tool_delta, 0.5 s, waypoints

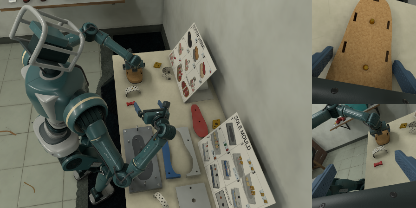R -15 967 721, -38 30 88, 92 26 31, 110. L -119 1226 1216, -11 81 57, 99 1 17, 110. Base. Camera 1251, 2 80 60, 100 -2 0

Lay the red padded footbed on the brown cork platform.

R488541504496491499482 L525497469500500501500 B500500500
